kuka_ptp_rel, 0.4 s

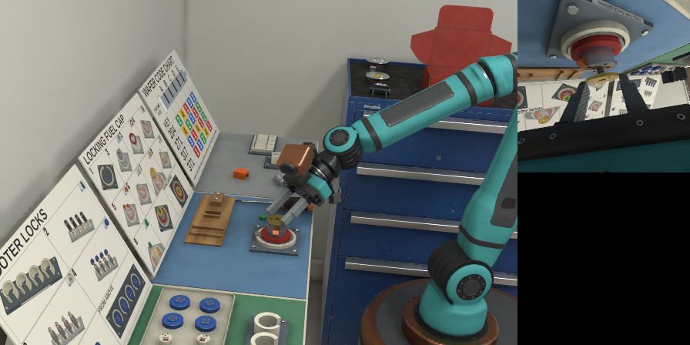R joints 0 -18 136 64 24 -78, 586 79 874, 73 36 -58, -45 89 0, 45. Camera 905 1481 1627, -17 -90 -41, -99 16 5

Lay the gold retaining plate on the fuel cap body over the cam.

PTP_REL {A1 0.04, A2 0.31, A3 0.58, A4 1.83, A5 -0.35, A6 -2.02}
GRIP(33.1)
